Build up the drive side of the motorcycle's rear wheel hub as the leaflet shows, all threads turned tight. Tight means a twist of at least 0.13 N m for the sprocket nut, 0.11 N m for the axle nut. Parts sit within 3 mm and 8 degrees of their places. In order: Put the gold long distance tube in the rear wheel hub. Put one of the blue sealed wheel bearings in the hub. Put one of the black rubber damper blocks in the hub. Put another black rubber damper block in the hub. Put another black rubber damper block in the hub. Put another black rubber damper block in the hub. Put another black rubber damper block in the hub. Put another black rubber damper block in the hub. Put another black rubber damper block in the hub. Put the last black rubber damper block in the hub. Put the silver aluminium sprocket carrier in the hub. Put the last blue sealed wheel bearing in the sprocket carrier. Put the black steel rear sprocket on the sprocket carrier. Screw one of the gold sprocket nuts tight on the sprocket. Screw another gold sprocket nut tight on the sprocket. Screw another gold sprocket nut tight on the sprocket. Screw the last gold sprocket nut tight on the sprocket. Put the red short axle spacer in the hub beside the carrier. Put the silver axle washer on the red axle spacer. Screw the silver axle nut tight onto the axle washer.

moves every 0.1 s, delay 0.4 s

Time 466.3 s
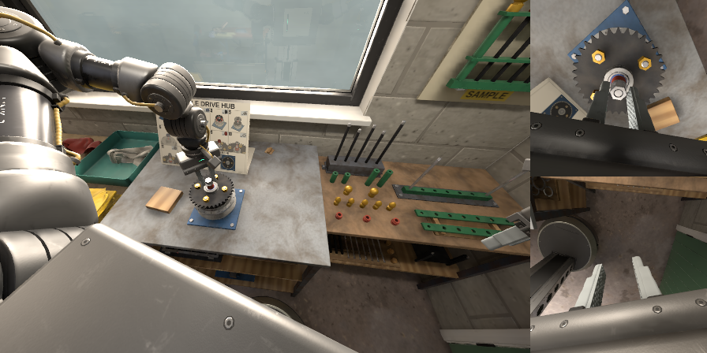C548 R620590285500600500598500518039e644508230 L454611344500600500437500422025e397521339 E522549

L500500500500439500500
L500500500500458500500
L500500500500479500475
hold
hold
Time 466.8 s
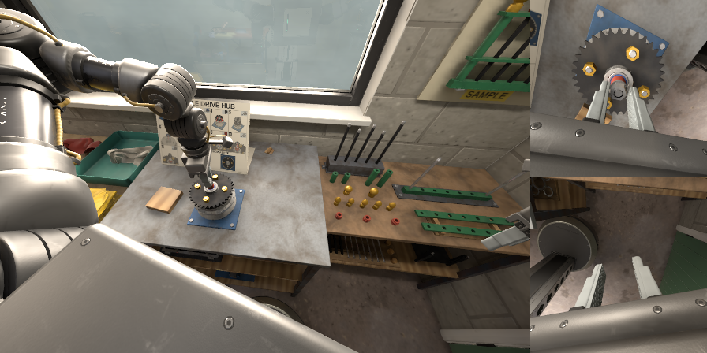C548 R620590284500600500598500518039e644508230 L454611344500600500529500404025e397521339 E522549

hold
hold
hold
L500500500500524500500
L500500500500548500500e500498499
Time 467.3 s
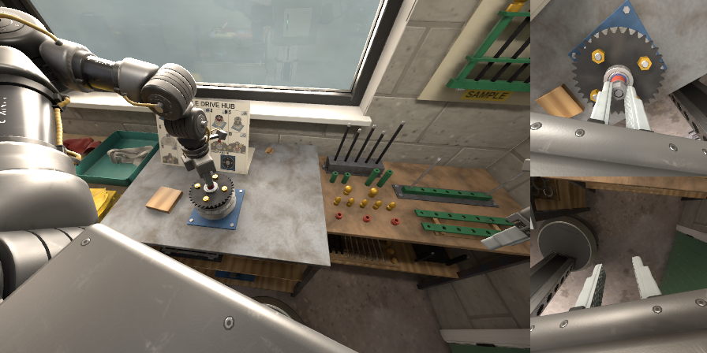C548 R620590284500600500598500518039e644508230 L454611344500600500554500416018e397521339 E522549

L500500500500562500500
L500500500500563500500
L500500500500564500500e500500500
L500500500500563500500
L500500500500564500500
L500500499500564500500e500500500
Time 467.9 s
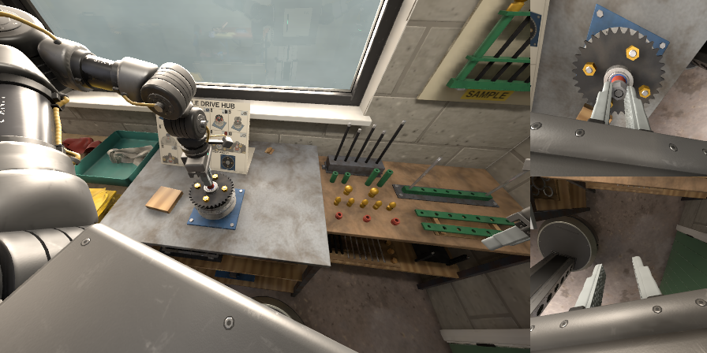C548 R620590284500600500598500518039e644508230 L454611344500600500474500403018e397521339 E522549

L500500499500565500500
L500500499500565500500
L500500499500564501500e501501501
L500500499500563500500
L500500499500564500500e501497499
